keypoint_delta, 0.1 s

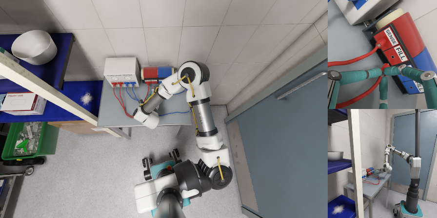R -70 878 473, 1 47 88, 87 -44 23, 6, tips 0 -8 198, 8 4 199, -8 7 199. Base. Camera 944, 0 93 36, 100 0 0

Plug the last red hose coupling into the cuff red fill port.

R501501500504496501495501499t500511496i486493495m514490494 B500500500
